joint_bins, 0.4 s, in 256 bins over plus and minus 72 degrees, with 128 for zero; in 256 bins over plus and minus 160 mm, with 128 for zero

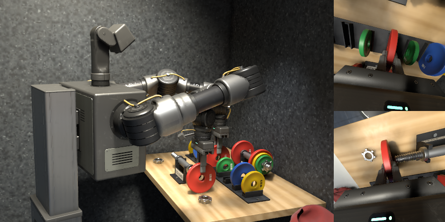R joints 109 12 -109 116 -69 10 26, 438 -86 954, 0 0 -100, 22 98 0, 15. L joints 102 -8 -126 43 -71 36 -50, 659 72 955, 0 0 -100, 23 97 0, 15. Torso joints 722. Base. Camera -422 -1141 1436, 54 82 -18, 84 -54 2

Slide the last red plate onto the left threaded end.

128 128 128 129 128 128 129 0 134 132 134 138 124 125 131 1 128 128 128 128
